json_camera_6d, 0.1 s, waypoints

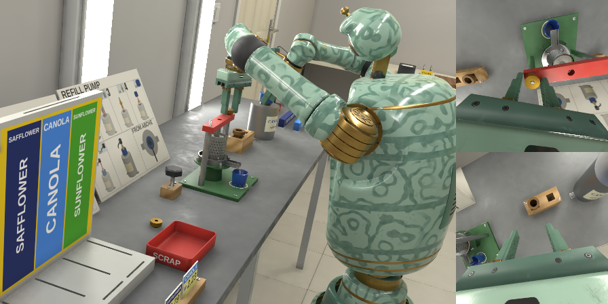R 136 -176 1921, -50 73 48, 50 -21 84, 56. L 5 -128 1733, -15 94 32, -66 14 -74, 36. Base. Camera 639, 15 -94 -32
{"right": {"position": [0.136, -0.176, 1.921], "rotation": [-0.709, -0.655, 0.261, 0.501, -0.207, 0.840], "gripper": 0.056}, "left": {"position": [0.005, -0.128, 1.733], "rotation": [0.733, 0.321, -0.600, -0.663, 0.140, -0.735], "gripper": 0.036}, "base": [0.000, 0.000, 0.000]}

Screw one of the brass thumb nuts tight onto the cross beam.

{"right": {"position": [0.136, -0.176, 1.920], "rotation": [-0.714, -0.655, 0.249, 0.491, -0.214, 0.844], "gripper": 0.056}, "left": {"position": [0.004, -0.128, 1.733], "rotation": [0.987, 0.161, -0.013, -0.063, 0.308, -0.949], "gripper": 0.036}, "base": [0.000, -0.001, 0.000]}
